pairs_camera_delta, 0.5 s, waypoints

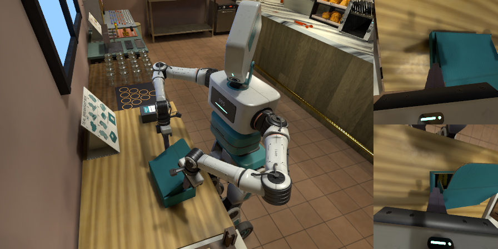R -107 144 1219, 6 89 44, 28 41 -87, 0. L -3 288 1042, -13 62 77, -52 -71 48, 0. Base. Camera 1008, 0 -77 -64

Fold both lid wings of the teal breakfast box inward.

R: position x=-8 y=-14 z=-16 rotation rx=+0.0 ry=+0.1 rz=-0.1 | L: position x=-8 y=-13 z=-16 rotation rx=+0.1 ry=+0.1 rz=-0.1 grip=+1 | base forward=+0 left=+0 turn_left=+0.0
